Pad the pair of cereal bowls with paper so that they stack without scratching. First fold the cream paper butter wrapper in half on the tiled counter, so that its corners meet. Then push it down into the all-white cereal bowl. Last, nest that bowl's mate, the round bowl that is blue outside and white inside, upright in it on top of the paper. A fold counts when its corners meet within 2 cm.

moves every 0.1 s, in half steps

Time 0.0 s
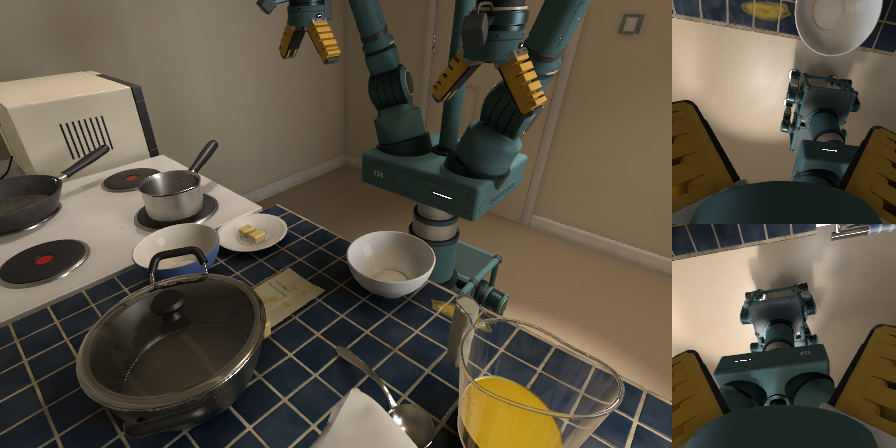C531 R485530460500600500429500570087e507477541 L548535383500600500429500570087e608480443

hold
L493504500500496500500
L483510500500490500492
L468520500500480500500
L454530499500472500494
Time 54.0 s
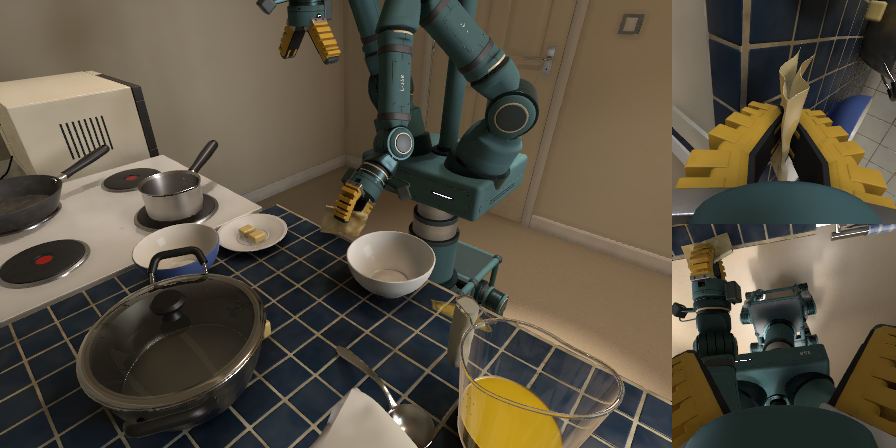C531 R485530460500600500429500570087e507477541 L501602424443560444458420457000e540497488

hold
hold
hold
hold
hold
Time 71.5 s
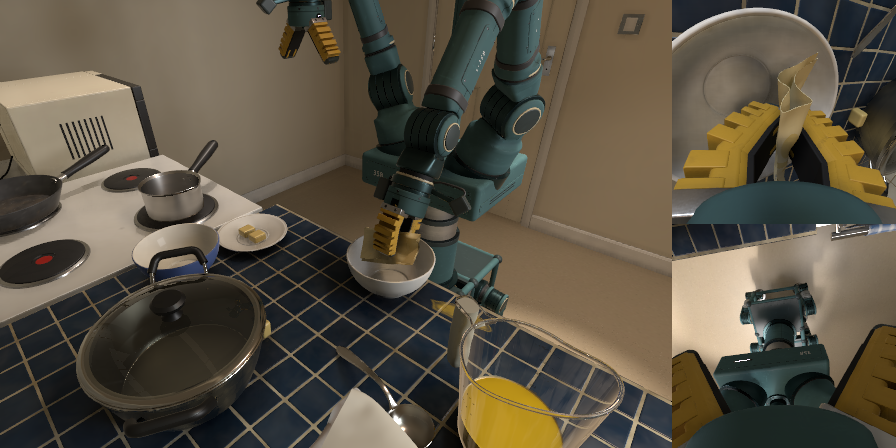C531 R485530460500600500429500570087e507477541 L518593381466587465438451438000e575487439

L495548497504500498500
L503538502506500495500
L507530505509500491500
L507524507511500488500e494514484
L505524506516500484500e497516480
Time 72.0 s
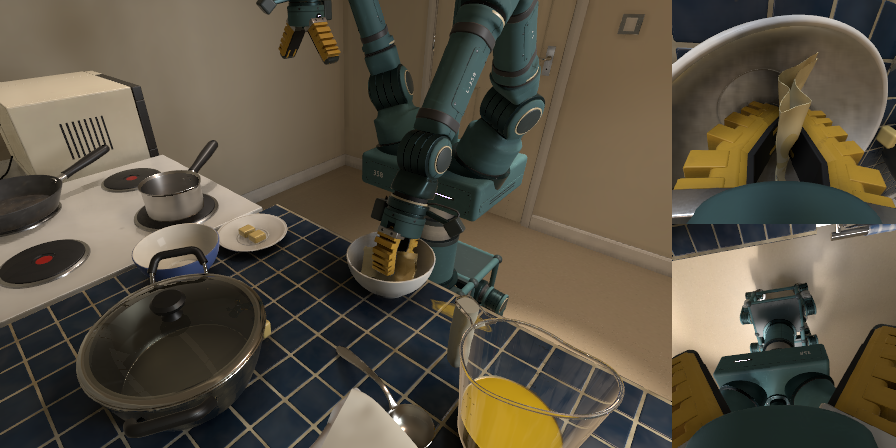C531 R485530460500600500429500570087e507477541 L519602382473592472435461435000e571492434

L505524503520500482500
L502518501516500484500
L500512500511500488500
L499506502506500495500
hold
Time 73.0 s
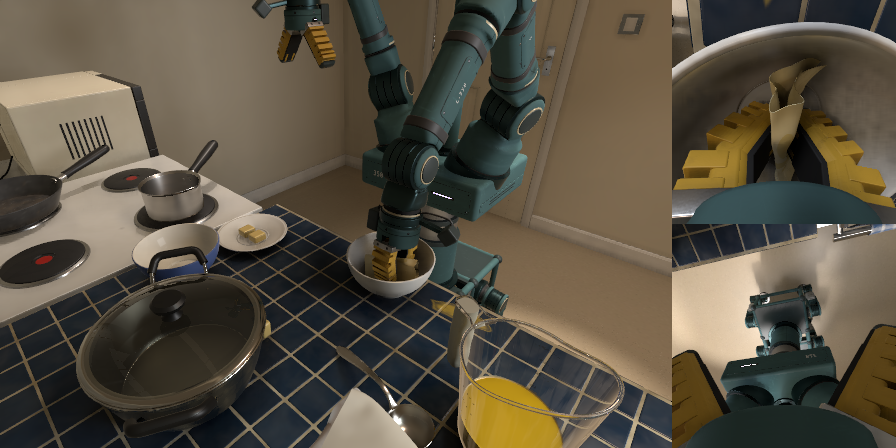C531 R483532458500600498434502575087e506478540 L520606383490599490430486430001e568497429

R464532467488528499489 L504500505517500483524
R459538464487534498500 L504490505515500486500
R456540462487536498492 L507480505511500488500
R454542461487536498500 L508470506
R458540463487536498494 L509464509
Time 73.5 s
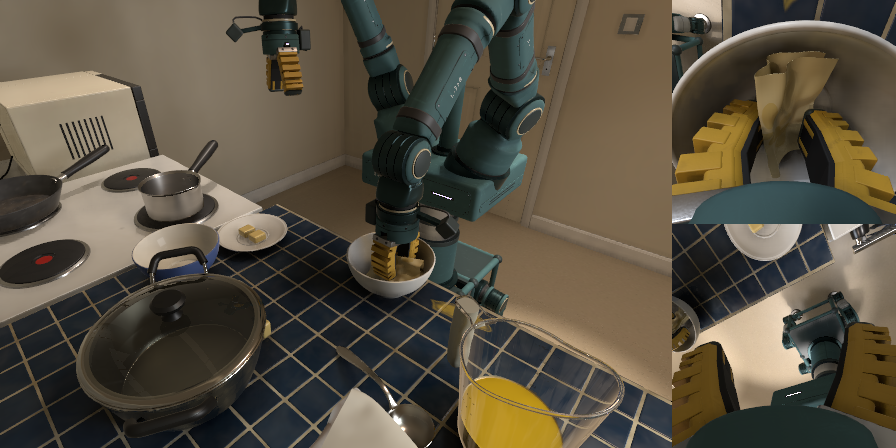C531 R472543448500599487460512591068e502480533 L522601384500600499430499429026e567498429

R456540462486536500500 L507450507
R456540462486536500494 L504438505501502498503
R454540461486536500500 L502422501501512498500
R456540462486536500494 L502414501500522500500
R456540462487536498500 L507404500500530500500
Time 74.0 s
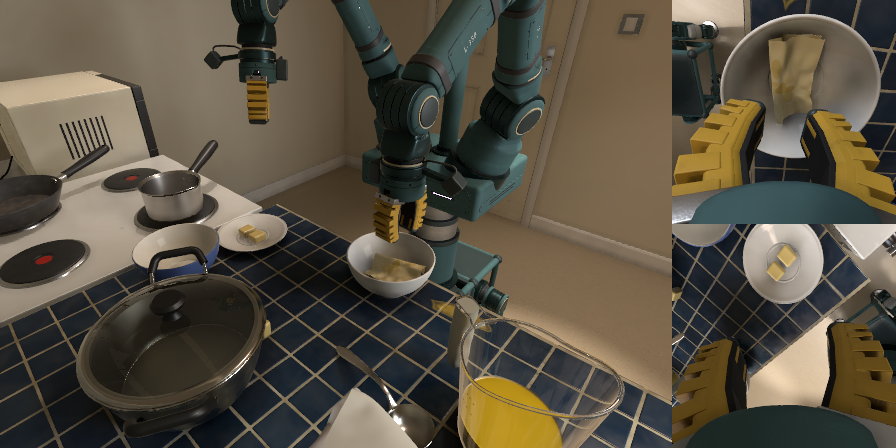C531 R460553438495597476492524597057e497484525 L523582385500600499422499437030e575490435

R458540463487534498493 L514408500501536498503
R456540462486536500500 L522424501500538500500
R454542461486536500494 L530442502500540500505
R457540460486536500500 L540458499501540498500
R457540460484536498494 L544466500501540498505
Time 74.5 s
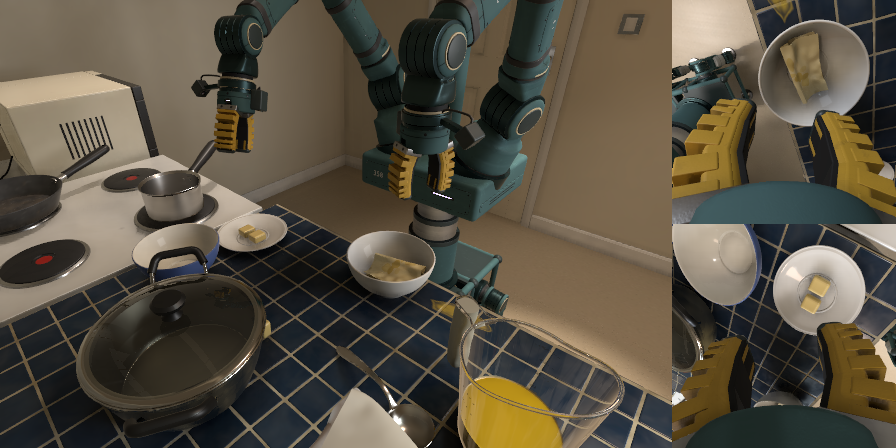C531 R448564427487594467523535591044e493490515 L531565385500600499405500468047e587484438

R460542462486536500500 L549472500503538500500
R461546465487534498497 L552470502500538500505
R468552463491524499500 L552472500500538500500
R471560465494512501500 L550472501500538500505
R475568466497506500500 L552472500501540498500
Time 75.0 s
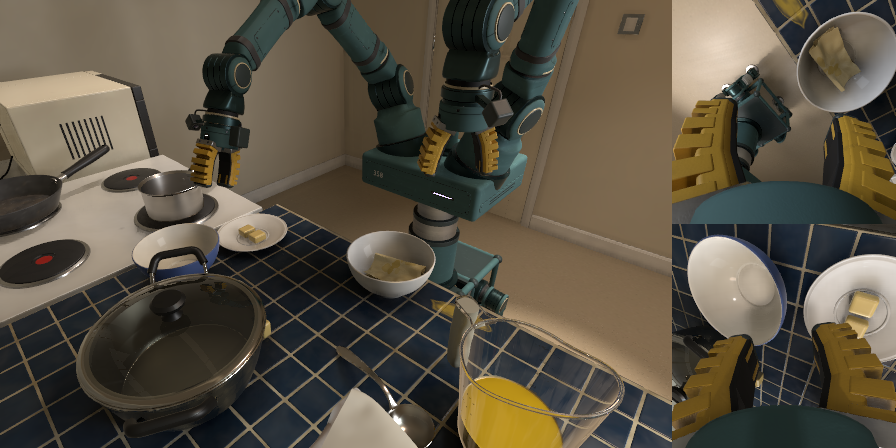C531 R439578418480591463542542580041e489499503 L544557385499600499400499503060e600481442

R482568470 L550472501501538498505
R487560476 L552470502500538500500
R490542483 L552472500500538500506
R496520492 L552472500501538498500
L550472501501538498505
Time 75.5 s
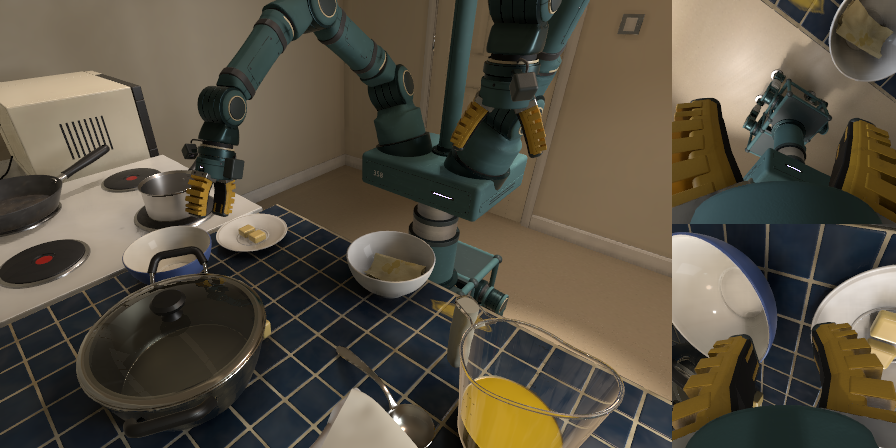C531 R436589413480591463543542580041e486508496 L558550386500600500408500538078e611479447

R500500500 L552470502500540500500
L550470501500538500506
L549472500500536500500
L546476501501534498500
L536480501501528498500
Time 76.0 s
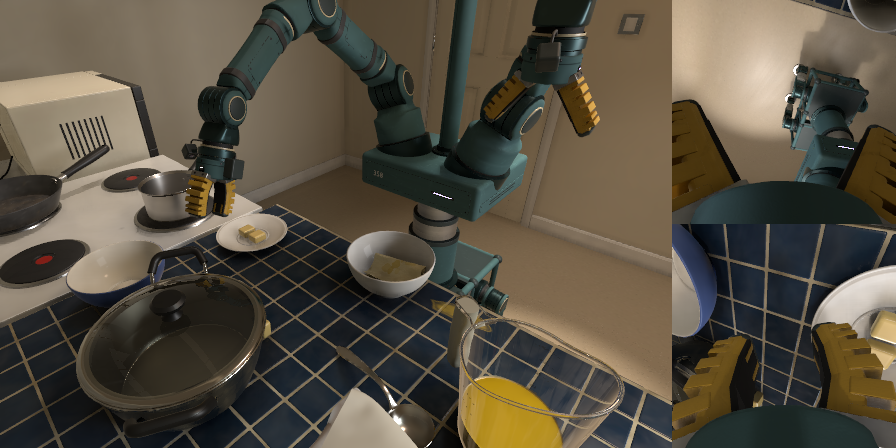C531 R436589413480591463543542580041e486507496 L571543386500600500425500566085e620478452

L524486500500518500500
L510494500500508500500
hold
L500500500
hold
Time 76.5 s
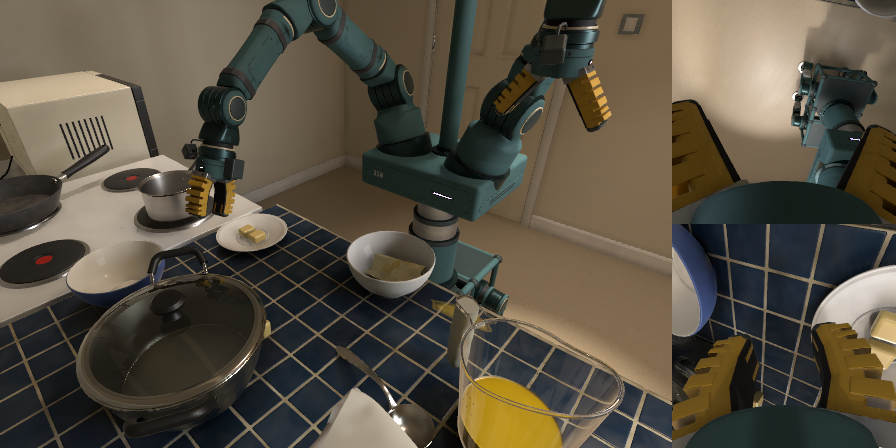C531 R436589413480591463543542580041e486507496 L573541386500600500429500571085e622478454

R498500499
R489502492
R478502482499500502500
R464504472
R455506466496500502500
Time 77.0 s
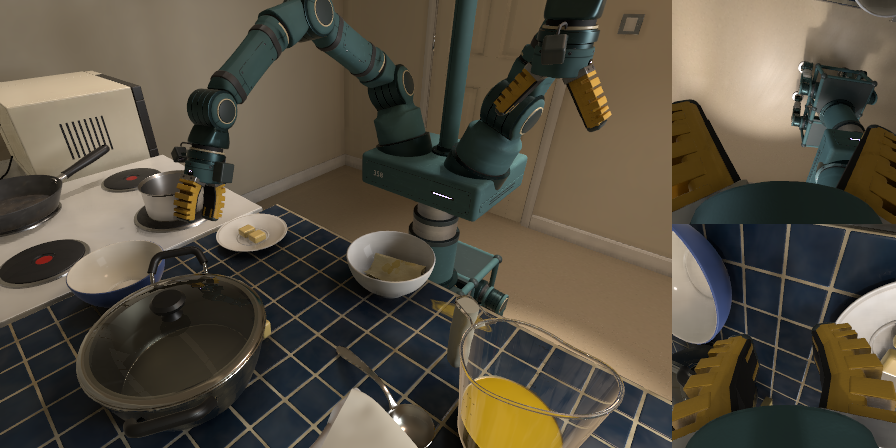C531 R431590409480590462543543580041e484512493 L573541386500600500429500570085e622478454

R452508464
R452506461496500502500
R453506462496500502500
R454506465496500502500
R461504472
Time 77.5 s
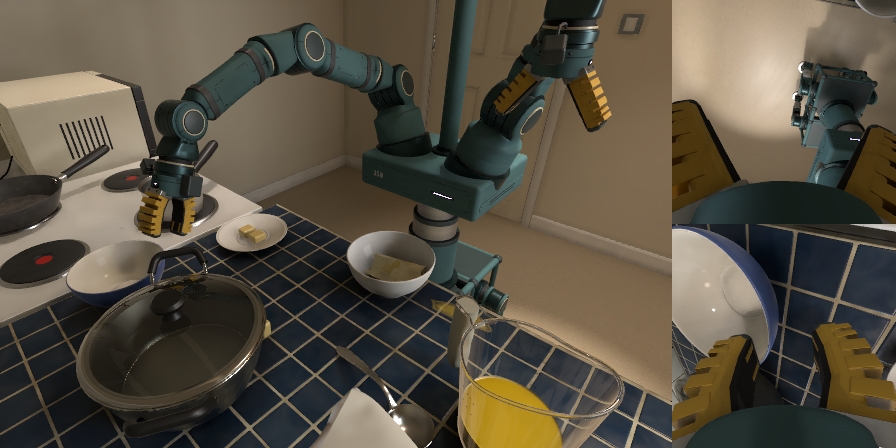C531 R418591399478589460542546578041e479528486 L573541386500600500429500570085e622478454

R472504478497500500500
R486502488
R495500497499500502500
R500498500
hold
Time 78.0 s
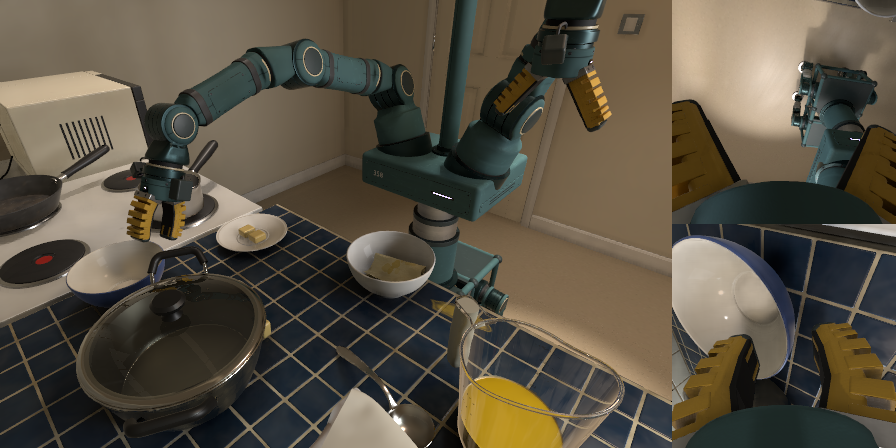C531 R416592397478588459542547578041e478536483 L573541386500600500429500570085e622478454

hold
R496508499
R492518497
R492524494
R493524493
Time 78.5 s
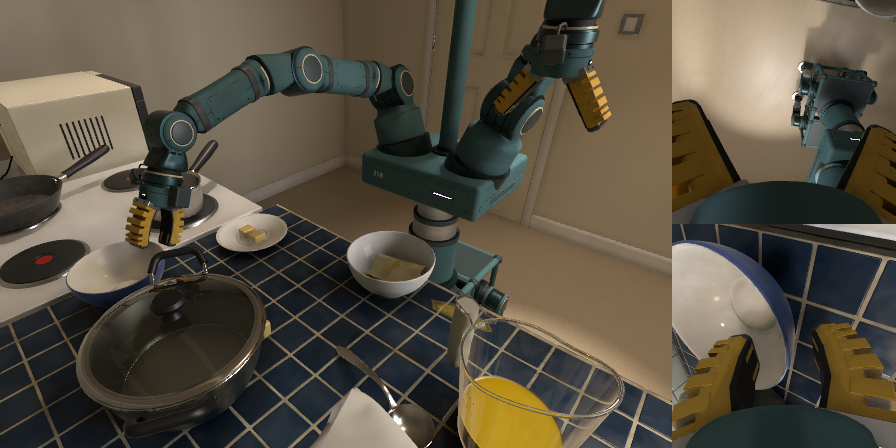C531 R414595396478588459542547578041e477539482 L573541386500600500429500570085e622478454

R495522494
R496518492
R496510495
hold
hold
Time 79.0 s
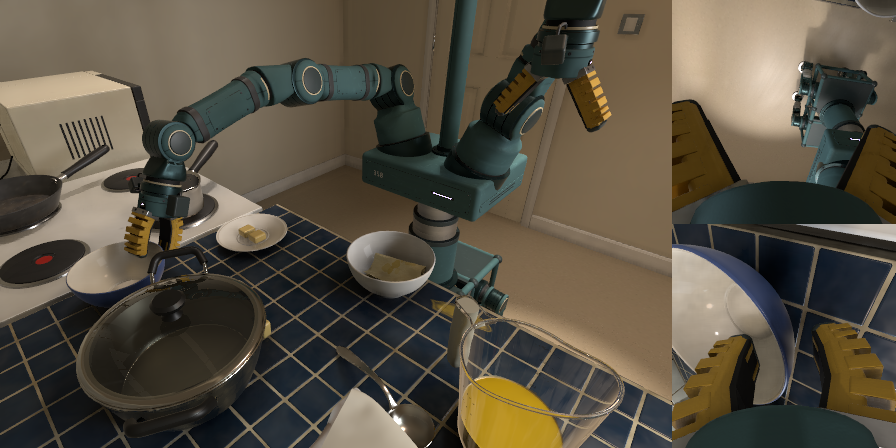C531 R413598395478588459542547578041e477545480 L573541386500600500429500570085e622478454

R500498500500500500460
R500500500500500500460
R501500498500500500460
hold
R500500500500500500466
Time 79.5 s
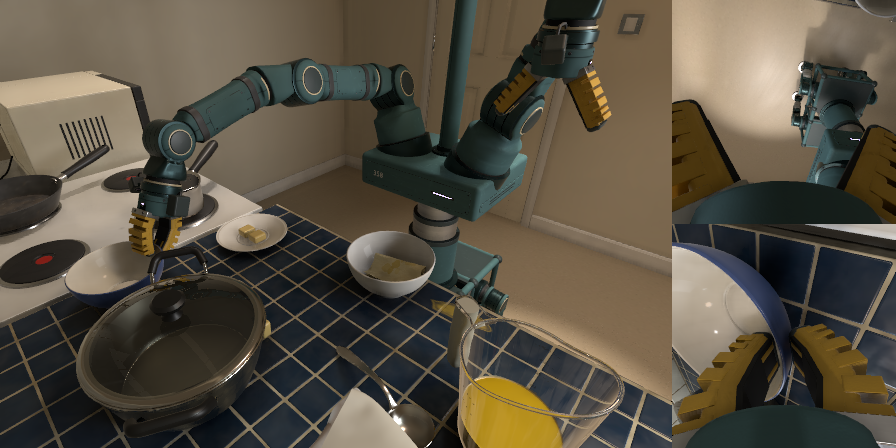C531 R414598395478588459542547578003e477545480 L573541386500600500429500570085e622478454

hold
R500502500
hold
hold
hold
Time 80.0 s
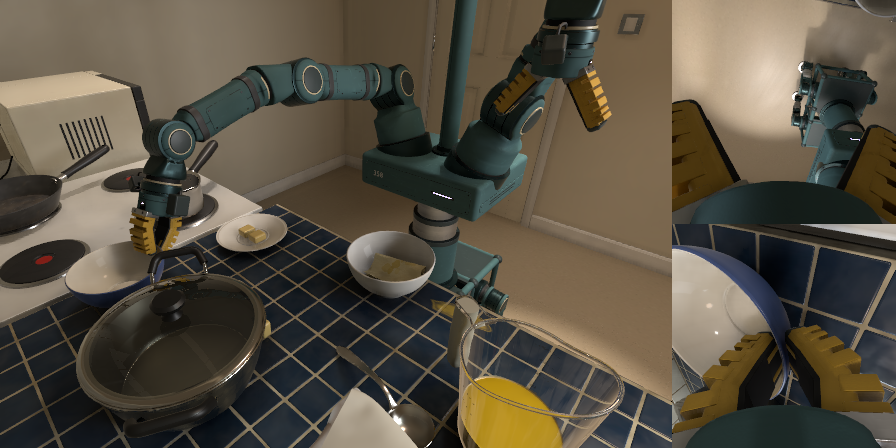C531 R414598395478588459542547578002e477545480 L573541386500600500429500570085e622478454

hold
hold
R499492504496500502500
R499480512492500504500
R499466519489500505500
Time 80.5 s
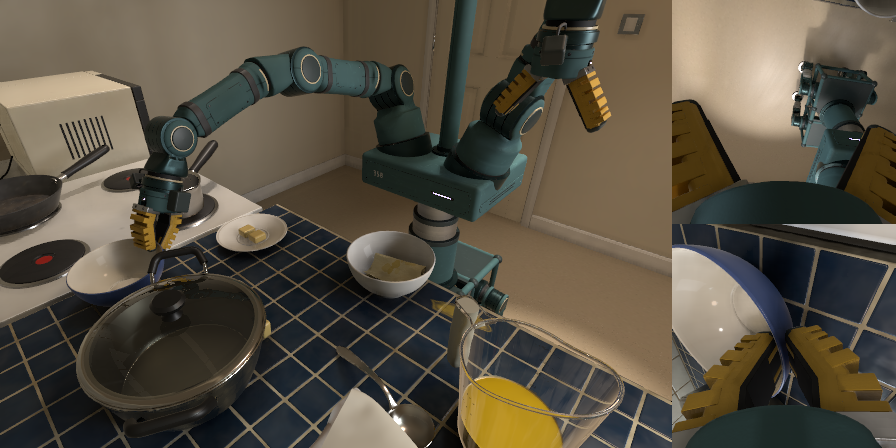C531 R413596397477587456541550576002e477539483 L573541386500600500429500570085e622478454

R504458522489500505500
R508450527491500506500
R513446531492500504500
R515444535492500504500
R514446532
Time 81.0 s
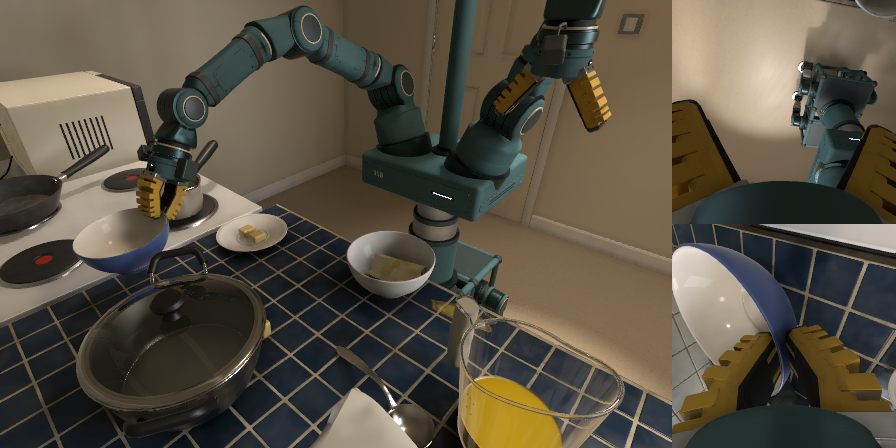C531 R416585404474583451539556573003e478520492 L573541386500600500429500570085e622478454

R512458525496500502500
R507470517496500502500
R503484510
R502492504
hold
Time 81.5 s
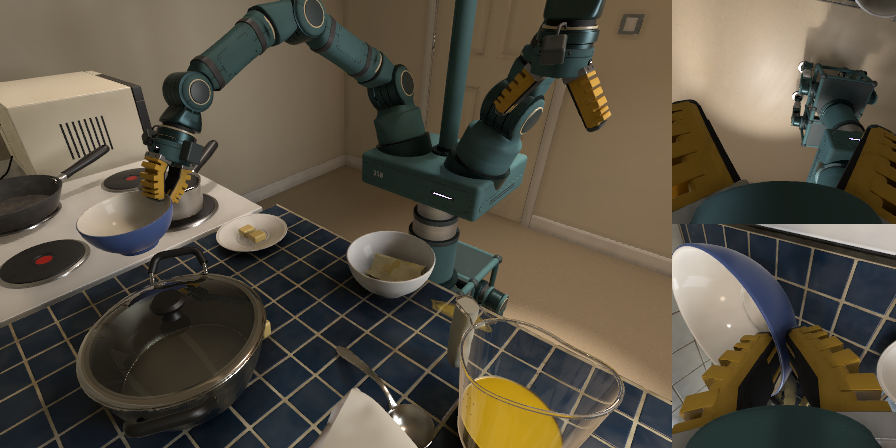C531 R418578408473582449539558572003e479513497 L573541386500600500429500570085e622478454

hold
R514496508496496502500
R533492519496494502500
R556484532499492502500e514448542
R574480540500488500500
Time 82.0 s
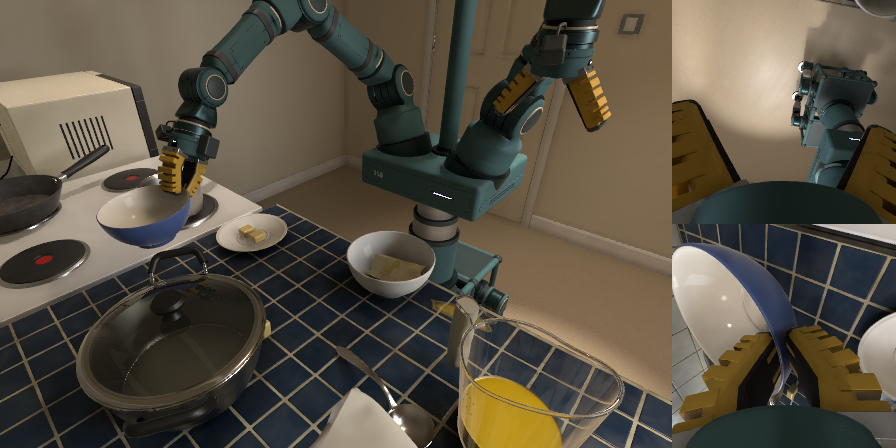C531 R424577411474581448535559573003e481507502 L573541386500600500429500570085e622478454

R584478544500486500500
R594480544498486499500
R596482534498486499500
R603484524500484500500
R603486507500484500500
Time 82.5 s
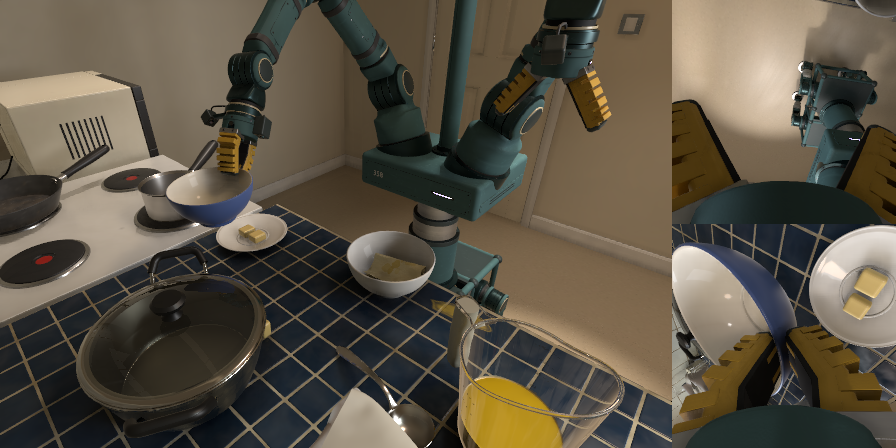C531 R451572421482581444524558577003e490492515 L573541386500600500429500570085e622478454

R605488493500486500500
R603492479499486502500
R601494471499486502500
R599494467498488499500
R603494465498486499500
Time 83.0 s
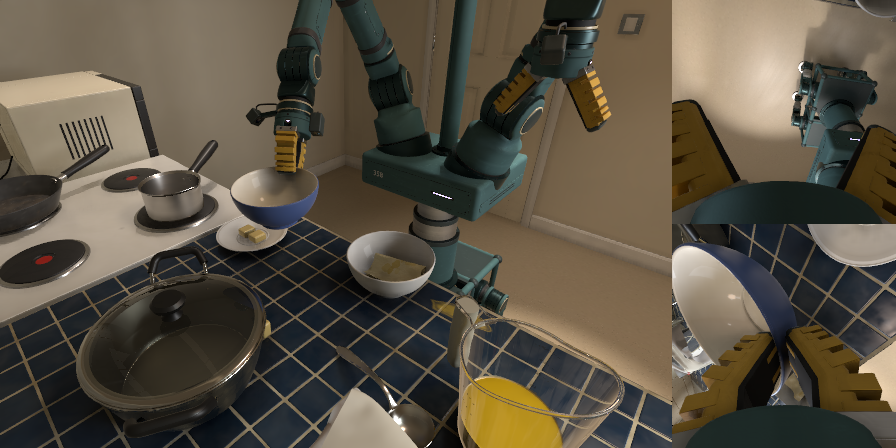C531 R478570415489581443515558580003e501486513 L573541386500600500429500570085e622478454

R600494465498486499500
R600494465497486500500
R599496467497488500500
R602496467500488500500
R599494467500486500500
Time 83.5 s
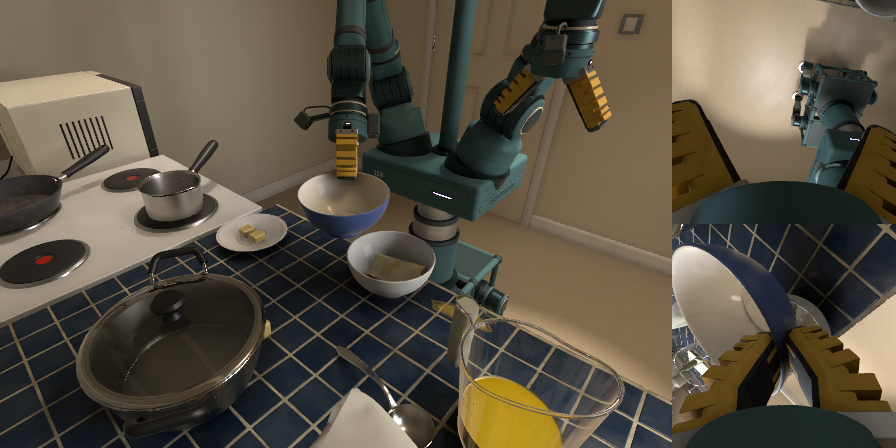C531 R505570406496582442505558581003e513485506 L573541386500600500429500570085e622478454

R595496466497486500500e533504474
R577512474497490500500
R554532482498494499500
R526538491498496499500
R507536497
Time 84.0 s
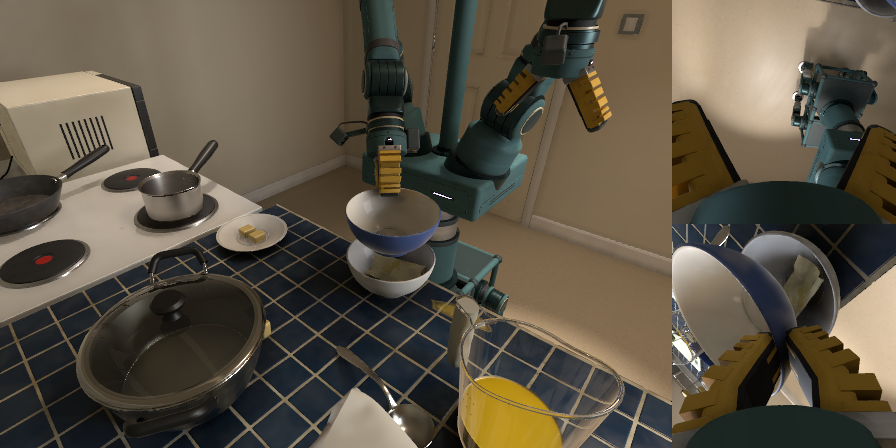C531 R520576400500581442500558581003e520487498 L573541386500600500429500570085e622478454

R499520502
hold
hold
R499512502
R499530502 L500500500
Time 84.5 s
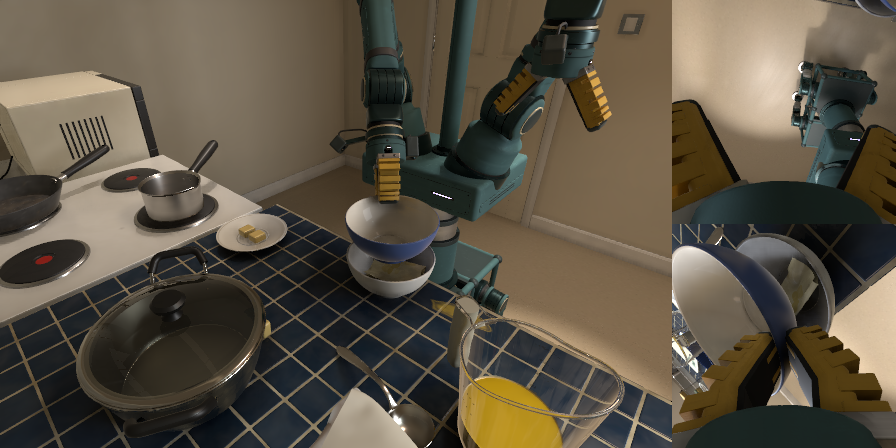C531 R520580401500581442500558581003e520488496 L573541386500600500429500570085e622478454

R500544500
R500546500
R500538500
R499528502
R500520503
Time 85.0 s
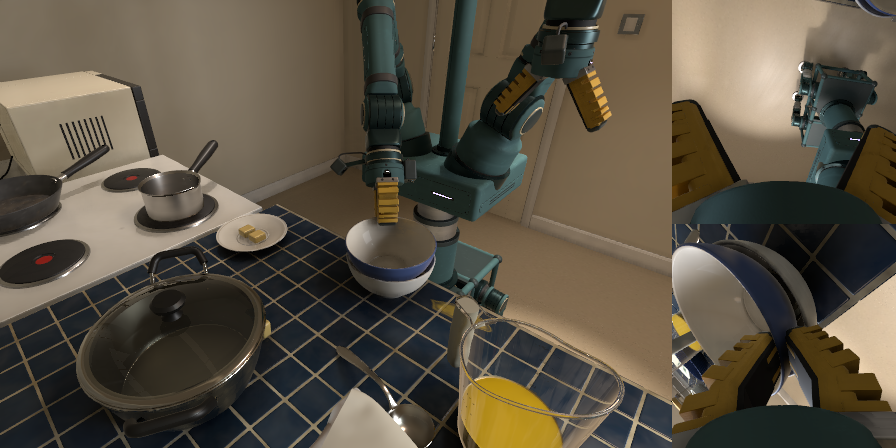C531 R520589400500581442500558581003e520492491 L573541386500600500429500570085e622478454

R500514503
R500506500
R500502500
hold
hold
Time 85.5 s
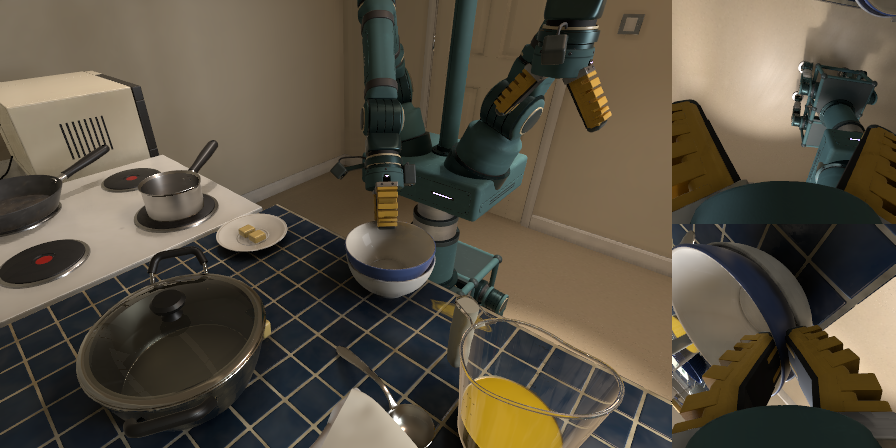C531 R520592401500581441499559581002e521493489 L573541386500600500429500570085e622478454

R502500501
R500502500500500500514
R500502500500500500503
R500500500500500500510
R500498500
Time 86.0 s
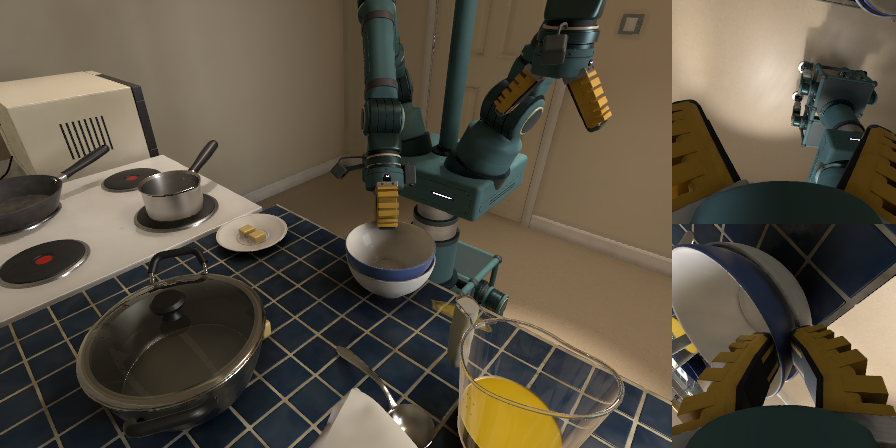C531 R520592401500581442499558581011e521493489 L573541386500600500429500570085e622478454

R500496500500500500514
R500494500
R502490501
R500482510
R501472520
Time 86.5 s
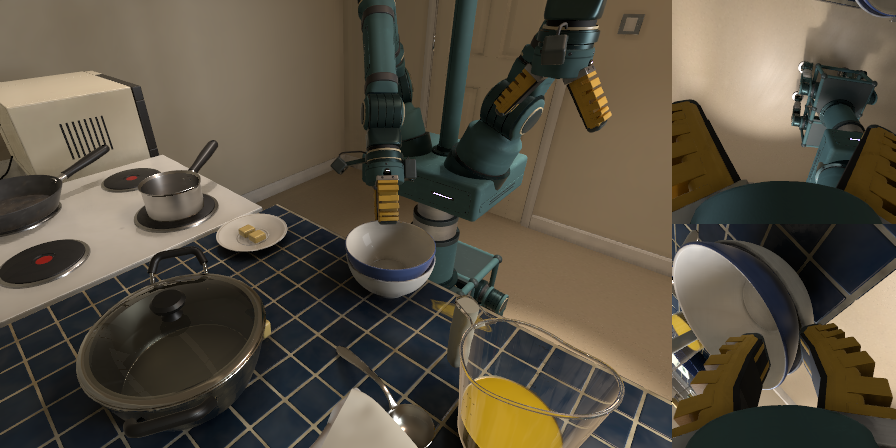C531 R520589401500581442499558581025e521491491 L573541386500600500429500570085e622478454

R499460529
R500454534
R498452538
R497452542500500500518
R494446554
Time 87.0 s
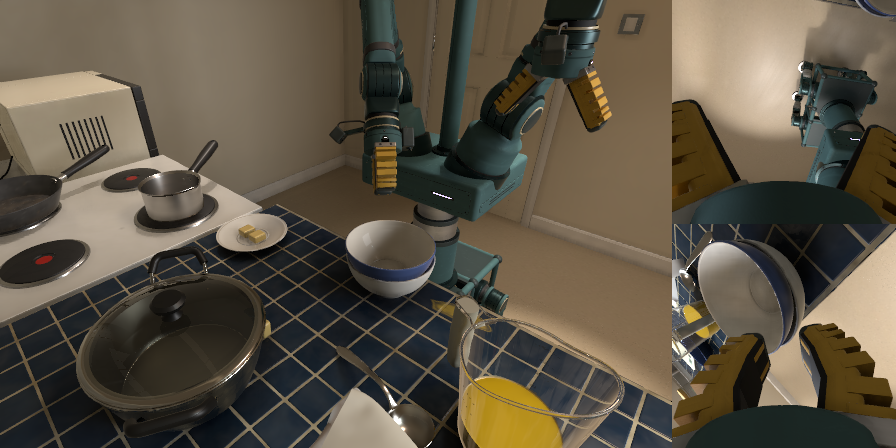C531 R519578410500581441499559581025e520484504 L573541386500600500429500570085e622478454

R493440566500500500537
R491438575
R491436579501500498531
R489438578
R488444572502500501508
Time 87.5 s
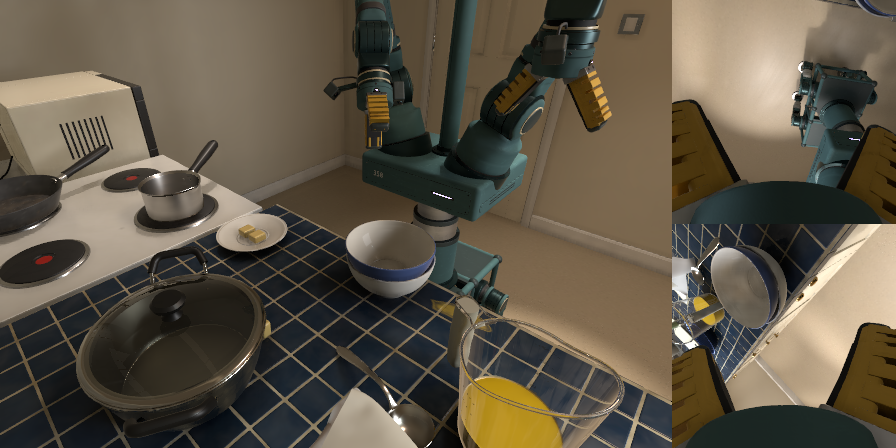C531 R517561430501581441500559581080e518475529 L573541386500600500429500570085e622478454

R494458554
R496472534
R498486516
hold
R500500500
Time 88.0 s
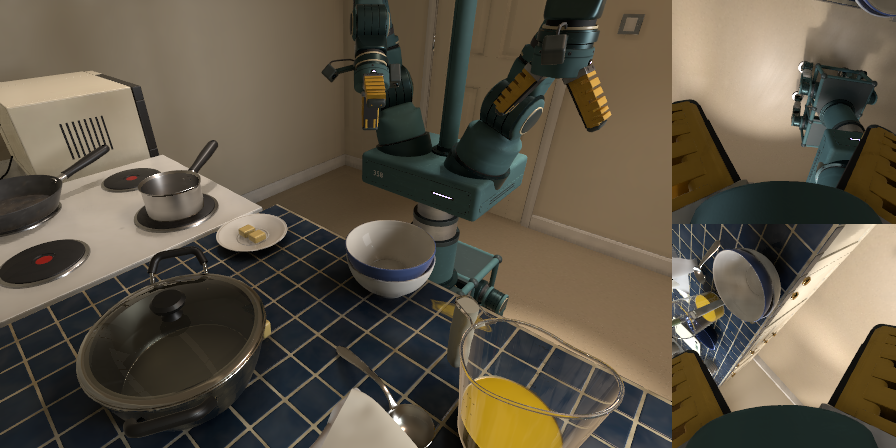C531 R516555438500581442499558581087e517474541 L573541386500600500429500570085e622478454

hold
hold
hold
hold
hold
